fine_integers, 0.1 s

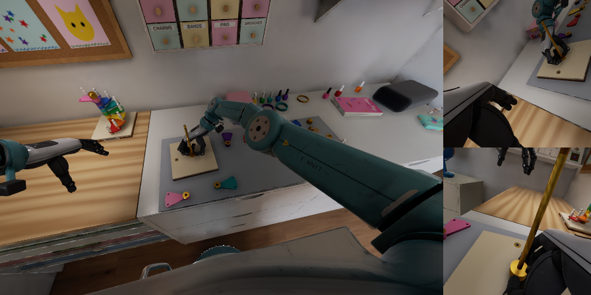R 505 27 21, -44 12 -89, 18 98 5, 11, tips 17 30 105, 17 69 107, 7 44 70. L 416 304 171, 0 0 -100, -91 42 0, 96, tips 15 12 123, 21 -106 124, 4 -106 125. Base. Head -12 52. Camera 131 -15 538, 60 -13 -79, -21 -98 0
50515,2675,2134,-2298,-26667,-1189,1130,1725,3009,10497,1717,6870,10663,661,4407,7034,41593,30400,17090,16923,-26466,-60,9600,1522,1198,12310,2116,-10566,12424,410,-10621,12529,0,0,0,-2092,9061

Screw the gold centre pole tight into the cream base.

50308,2726,1940,-2408,-26573,-1229,779,1725,3109,10497,1717,6670,10663,644,4388,6953,41583,30353,17124,16926,-26470,-62,9600,1522,1198,12310,2116,-10567,12424,410,-10621,12529,10,8,1,-2079,9053
